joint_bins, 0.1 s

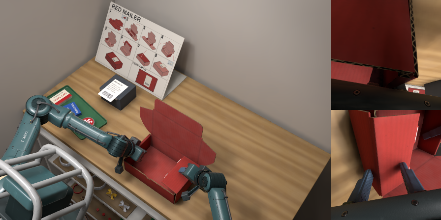R joints 80 48 -79 95 101 -56 34, 540 -119 862, 24 61 -75, -20 79 58, 52. L joints 98 32 -110 108 54 -69 87, 540 112 812, 59 3 -81, 0 100 3, 10. Torso joints 261. Base. Camera -123 -514 2141, 51 39 -76, 62 -78 1

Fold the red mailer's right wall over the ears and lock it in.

133 126 122 135 108 126 145 120 128 128 128 128 128 128 128 18 128 128 128 128
